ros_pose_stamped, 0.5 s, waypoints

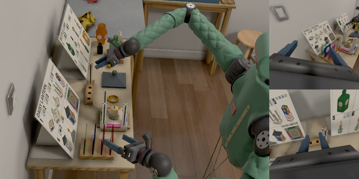R 797 -402 944, 81 -2 -58, -3 -100 0, 32. L 717 230 1038, 74 -67 -11, -64 -63 -43, 110. Camera 800 1238 2115, -10 -77 -63, -99 6 9
right_pose: {position: {x: 0.7967, y: -0.4016, z: 0.9443}, orientation: {x: 0.890, y: -0.012, z: 0.456, w: 0.005}}
right_gripper: {position: 0.0324}
left_pose: {position: {x: 0.7165, y: 0.2299, z: 1.0380}, orientation: {x: 0.618, y: -0.417, z: 0.659, w: 0.094}}
left_gripper: {position: 0.1100}

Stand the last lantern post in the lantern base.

right_pose: {position: {x: 0.8188, y: -0.4493, z: 0.9389}, orientation: {x: 0.888, y: -0.012, z: 0.459, w: 0.008}}
left_pose: {position: {x: 0.7165, y: 0.2296, z: 1.0378}, orientation: {x: 0.618, y: -0.417, z: 0.660, w: 0.094}}
